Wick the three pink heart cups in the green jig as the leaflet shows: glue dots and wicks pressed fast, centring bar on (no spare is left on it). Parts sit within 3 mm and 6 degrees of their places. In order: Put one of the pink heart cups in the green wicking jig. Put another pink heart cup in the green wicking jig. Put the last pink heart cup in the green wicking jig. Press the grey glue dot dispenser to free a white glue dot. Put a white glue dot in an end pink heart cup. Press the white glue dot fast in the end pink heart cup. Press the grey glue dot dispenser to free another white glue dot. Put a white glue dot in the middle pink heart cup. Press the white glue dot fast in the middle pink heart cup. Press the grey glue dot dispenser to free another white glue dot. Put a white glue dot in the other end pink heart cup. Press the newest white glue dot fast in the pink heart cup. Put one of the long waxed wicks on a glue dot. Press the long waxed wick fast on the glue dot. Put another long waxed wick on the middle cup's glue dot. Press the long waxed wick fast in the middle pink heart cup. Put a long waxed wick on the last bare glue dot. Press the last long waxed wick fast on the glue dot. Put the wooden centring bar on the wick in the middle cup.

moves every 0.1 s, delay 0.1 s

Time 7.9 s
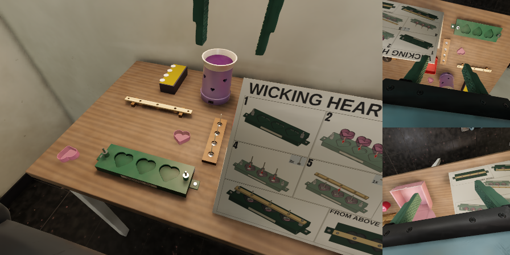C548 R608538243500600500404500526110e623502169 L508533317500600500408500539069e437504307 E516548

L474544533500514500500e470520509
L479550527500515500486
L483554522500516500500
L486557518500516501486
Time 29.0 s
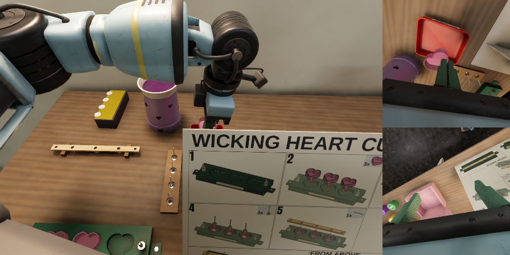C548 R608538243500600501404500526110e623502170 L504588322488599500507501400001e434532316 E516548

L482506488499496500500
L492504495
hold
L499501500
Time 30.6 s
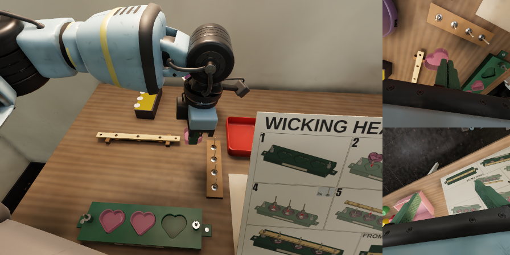C548 R608538243501600501404501526110e624502170 L500590319488599499510500401001e430533316 E516548

hold
hold
hold
hold
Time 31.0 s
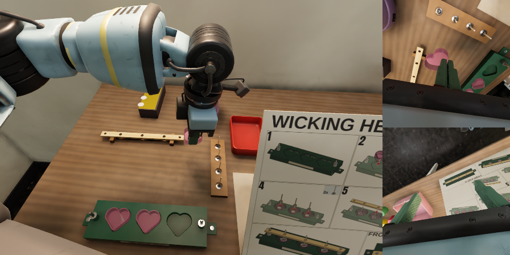C548 R608538243500600500404500526110e623502169 L499590319488599499510500401001e429533316 E516548

hold
hold
hold
hold
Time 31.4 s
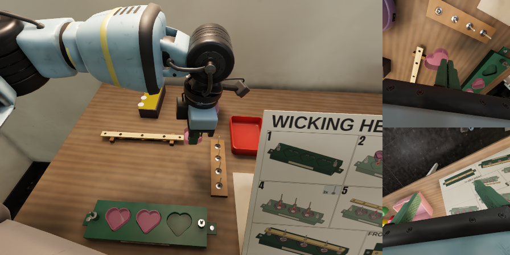C548 R608538243500600500404500526110e623502170 L499590319488599499510500401001e429533316 E516548

hold
L495500494500499500500
L490500486500496500500
L484500474500491500500
L480501462499487500500
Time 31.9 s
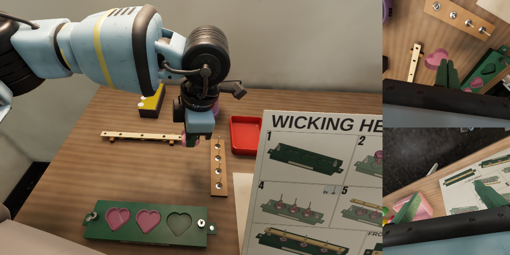C548 R608538243500600500404500526110e623502170 L496590315488599499515500401001e425533316 E516548

L482502453499483499500
L488503448500479500500e494498499
L498507446500478500500e508497501
L506511446499478500500
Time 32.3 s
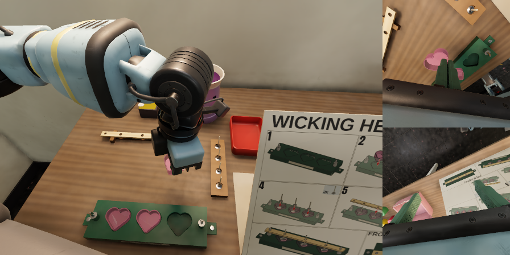C548 R608538243500600501404500526110e623502170 L490591294489599496541501409001e423533315 E516548

L511517455499482500500
L513522464499486500500
L509521478499491500500
L504516491499495500500
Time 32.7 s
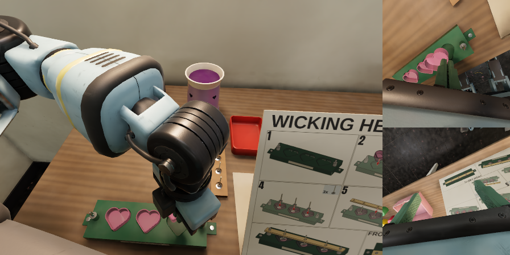C548 R608538243500600500404500526110e623502170 L494597277491599493561500421001e431536316 E516548

L501509498
L500504500
hold
hold
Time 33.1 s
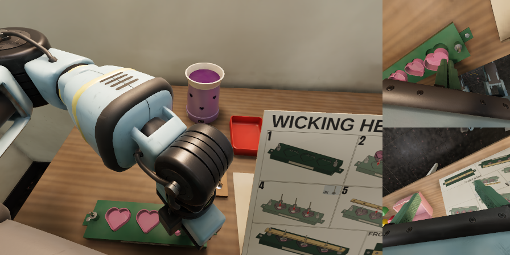C548 R608538243500600500404500526110e623502170 L495602275491599492565500424001e433539317 E516548

L500500500
hold
L500501500
L500502501500499500500
L500504502500498500500
L500505502
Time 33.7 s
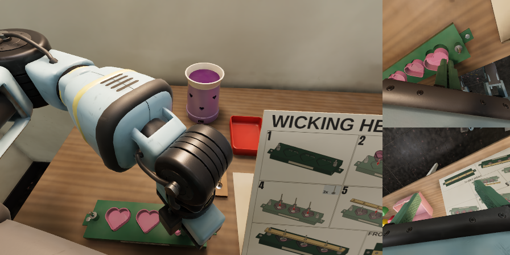C548 R608538243500600500404500526110e623502170 L495603275491599492566500425001e433540317 E516548

L500506501
L500506500
L500505499
L500505500
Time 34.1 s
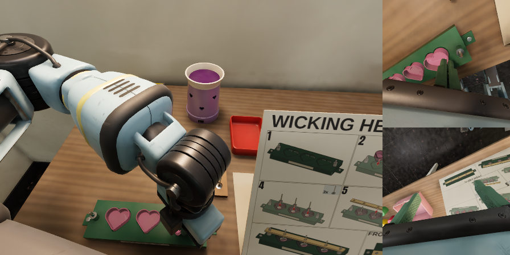C548 R608538243500600500404500526110e623502170 L495606275491599492566500425001e433541317 E516548

L500504500
L500503500
hold
hold
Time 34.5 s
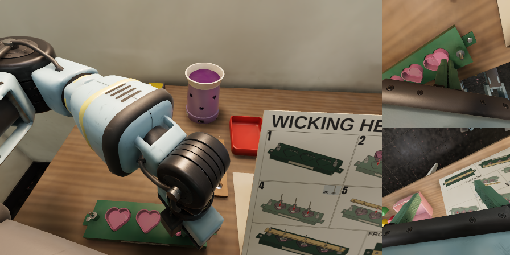C548 R608538243500600500404500526110e623502170 L495607275491599492566500425001e433542317 E516548

L500501500500500500513
hold
hold
hold
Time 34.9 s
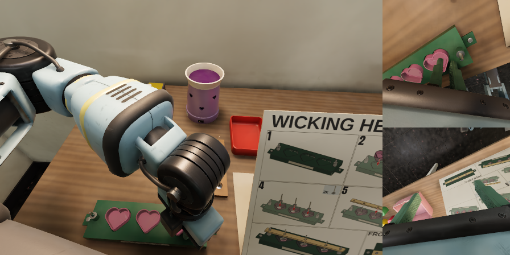C548 R608538243500600500404500526110e623502170 L495607275491599492566500425014e433542317 E516548

L500499500
L500493500
L499484501
L493479510500499500500e487483499
L486478523500497500500
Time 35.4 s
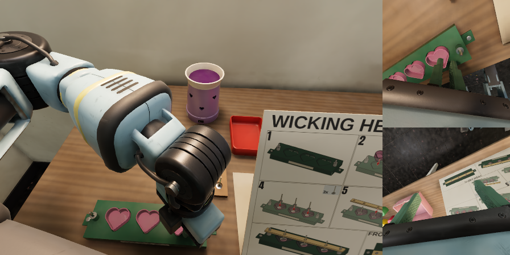C548 R608538243500600500404500526110e623502170 L494601277491599492566500425014e431538317 E516548

L479482538501495499500
L473489549502494498503
L472495553502494498500
L473497555502493499500
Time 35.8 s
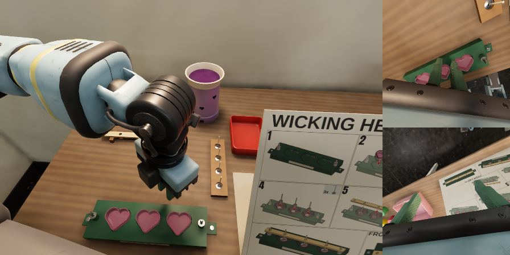C548 R608538243500600501404500526110e623502169 L483596297494600493572499431017e411536313 E516548

L475499556502492499500e466499488
L477500558503492498503
L478500558503492498500
L480501557503491499500
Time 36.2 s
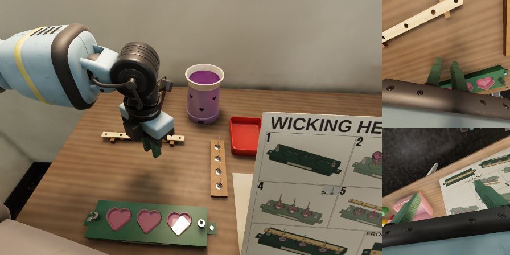C548 R608539243500600500404500526110e624502170 L473597322497600495580499440020e399537309 E516548

L482499559503491499500
L484499560503491498504
L485500560503491499500
L487500559502492500500e517499508
